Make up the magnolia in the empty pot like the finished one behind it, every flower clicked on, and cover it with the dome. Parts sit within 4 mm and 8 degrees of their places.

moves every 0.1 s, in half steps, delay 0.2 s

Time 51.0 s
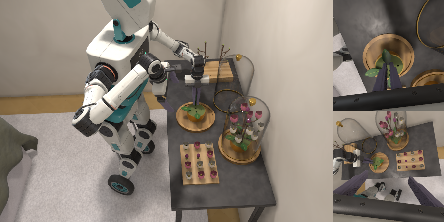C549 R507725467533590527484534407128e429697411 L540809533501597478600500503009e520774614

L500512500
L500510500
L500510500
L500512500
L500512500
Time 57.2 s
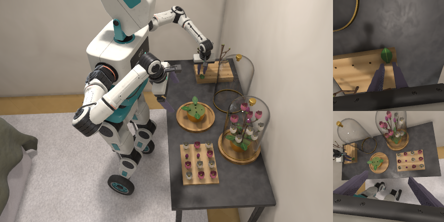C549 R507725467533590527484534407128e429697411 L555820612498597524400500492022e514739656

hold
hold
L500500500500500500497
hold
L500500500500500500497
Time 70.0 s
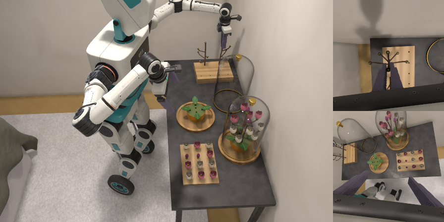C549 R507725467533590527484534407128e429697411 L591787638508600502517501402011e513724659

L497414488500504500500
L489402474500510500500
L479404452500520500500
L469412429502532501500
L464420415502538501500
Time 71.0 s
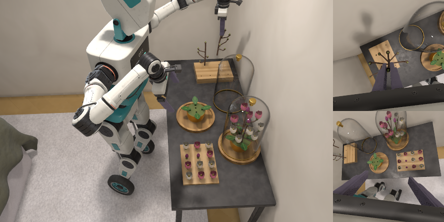C549 R507725467533590527484534407128e429697411 L578744610509600499475501403011e521715652

L450492387499540502500e519462469
L451502385497540500500e525472461
L452506384497538500500e531482453
L451506383497538500500e535488444
L450512384499540502500e535488437
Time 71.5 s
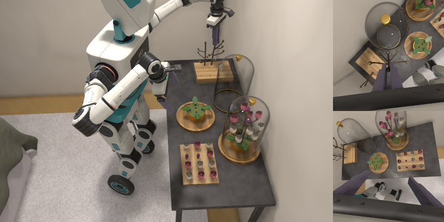C549 R507725467533590527484534407128e429697411 L565741579508600496441502420011e527704644

L452522388499540502500e533492433
L454536392497540500500e531500433
L454550398497542500500
L458564403497540500500
L460572410498540499500
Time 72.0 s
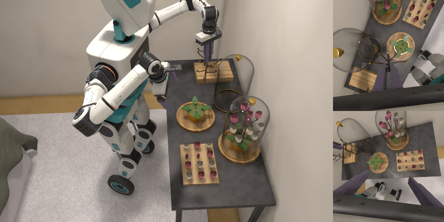C549 R507725467533590527484534407128e429697411 L552747548506600493415501448011e536702626

L463574417498538499500
L467574425497534500500
L475566441499526502500e510526450
L484554458500520500500
L491542478498510499500e504526485
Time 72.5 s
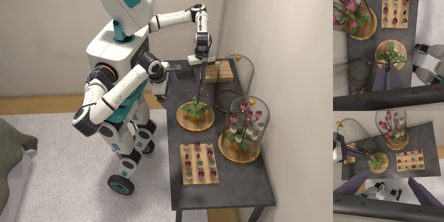C549 R507725467533590527484534407128e429697411 L542767525503600491402501480011e543709607

L498530493e503530500
L502516501e501514506
Le500504503
hold
hold
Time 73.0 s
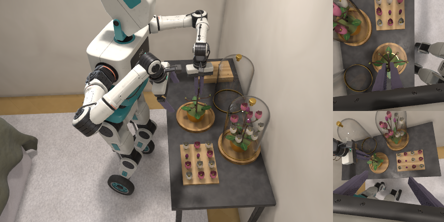C549 R507725467533590527484534407128e429698411 L540776521502600491401501487011e544715602

hold
L501502498
L501504498
L501508498
L500510500
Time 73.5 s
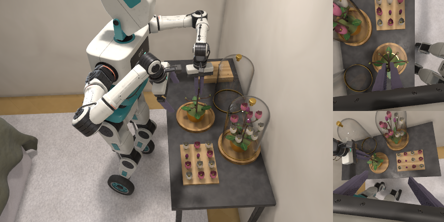C549 R507725467533590527484534407128e429697411 L540776521503600491401501487011e544716602

L500512500
L500512500
L500512500
L500512500
L500510500
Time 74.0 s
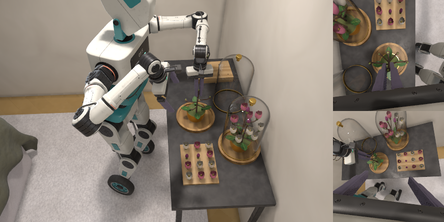C549 R507725467533590527484534407128e429697411 L540779521502600491401501487011e544717602

L499510502
L499512502
L500512500
L501510498
L501510498
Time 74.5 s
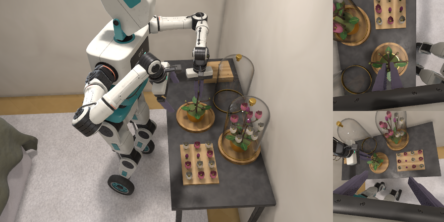C549 R507725467533590527484534407128e429697411 L540782521502600491401501487011e544719602

L500510500
L500510500
L500508500
hold
hold
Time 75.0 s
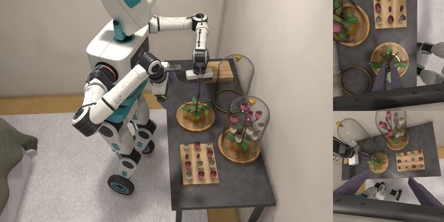C549 R507725467533590527484534407128e429697411 L540785521503600491401501487011e544720602

L499502502500502500515
L499500502
hold
hold
hold
hold
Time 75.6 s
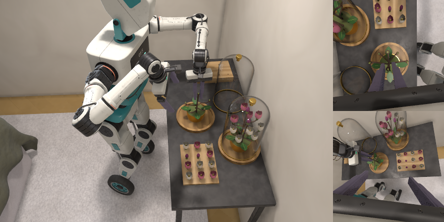C549 R507725467533590527484534407128e429697411 L540785521503600490401501487026e544720602

hold
L500486500
L500472500
L500452500
L502436501e498462496
L501432508500498500500
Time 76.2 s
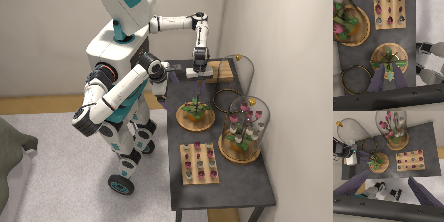C549 R507725467533590527484534407128e429697411 L540781521502600490401501487026e544719602

L503442520500492500500
L510464543500480500500
L513484565497468500500
L518496592497458500500
L522500607497450500503
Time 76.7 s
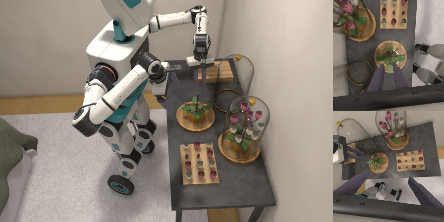C549 R507725467533590527484534407128e429697411 L542766528504599490403502477026e543711606

L523502615497448500500e460504613
L524502618496448499500e448506611
L524500618497446498500e440508605
L524500618498446499500e435512596
L524500618498448499500e429514587
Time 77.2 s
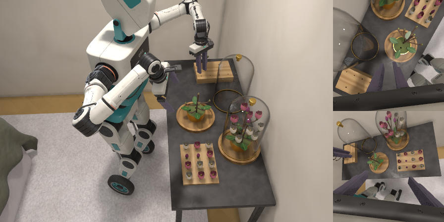C549 R507725467533590528484534407128e429697411 L548766558510599489424500435029e533713636

L525502619498448499500e424510578
L524502621500446497500
L524500621500446497500
L524500621500448497500
L525500619501448496503
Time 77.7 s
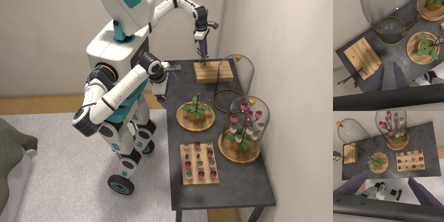C549 R507725467533590528484534407128e429697411 L554766591517598493467499406029e513716660

L524500618501448496500
L522500617501448496500
L520502606502454497500
L516502588502462497500
L512508564501472498500
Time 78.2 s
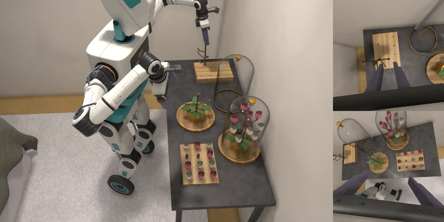C549 R507725467533590527484534407128e429697411 L560766624522598502516498401032e493720670

L507514540501482498500
L506522519501490498500
L502524504
L498516499
hold
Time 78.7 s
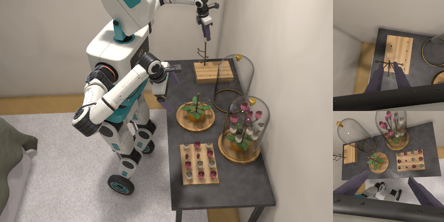C549 R507725467533590527484534407128e429697411 L563770636522597506535498406032e487720672

L500500500
hold
L500502500500500500497
L500512500500500500497
L498526499e499506502
L498544499e493508502
L497556498501500498495
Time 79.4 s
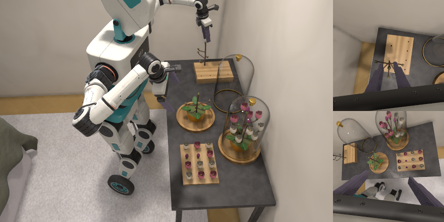C549 R507725467533590527484534407128e429697411 L563773636522597507534499406032e486720672

L497548498
L497534498
L500516500
L500506500
hold
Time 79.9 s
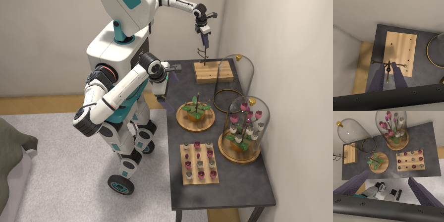C549 R507725467533590527484534407128e429698411 L562785636523597507534499406024e485721673

hold
L500498500500500500496
hold
L500500500
hold
L500500500500500500496
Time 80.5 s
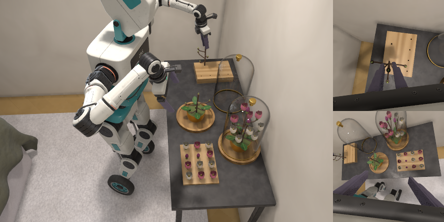C549 R507725467533590527484534407128e429698411 L562785636523597507534499406024e484721673

L500500500
L500500500500500500496
hold
L500500500500500500497
hold
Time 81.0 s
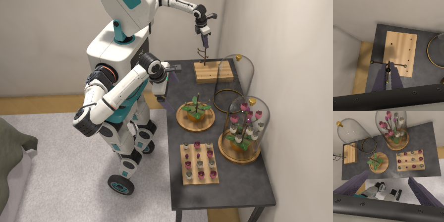C549 R507725467533590527484534407128e429698411 L562785636523597507534499406011e484721673

L500500500500500500497
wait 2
L500488500
L500476500
L500464500
L500456500
L500450497
L499450492500502500500
